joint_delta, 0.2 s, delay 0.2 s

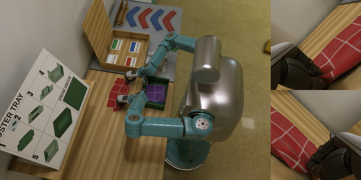R joints 68 41 -86 114 15 -74 83, 534 -144 29, 17 0 -99, 99 -1 17, 0, tips 14 49 121, 23 51 124, 4 54 125. L joints 100 15 -123 105 30 -70 115, 535 46 28, 17 0 -99, -99 1 -17, 0, tips 15 -37 125, 22 -49 125, 2 -47 125. Torso joints 252. Base. Camera 283 638 1256, 13 -50 -85, -97 -25 0

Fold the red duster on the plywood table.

R500500500502496496500509t501479504i499513501m500512500 L502501502501503500498505t501508499i499486501m500481502
